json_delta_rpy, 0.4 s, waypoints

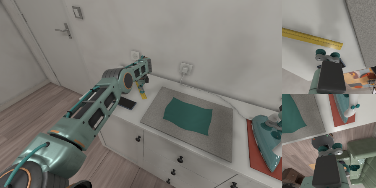R 557 -259 245, 0 0 -100, 0 -100 0, 40. L 724 352 48, 1 0 -100, -72 -69 -1, 40. Camera 124 38 647, 64 34 -69, 47 -88 0

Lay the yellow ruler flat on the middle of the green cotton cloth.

{"right": {"position": {"x": -0.5, "y": 0.5, "z": 0.4}}, "left": {"position": {"x": 3.9, "y": -9.2, "z": -2.2}, "rotation": {"roll": -0.1, "pitch": 0.0, "yaw": 0.2}}}
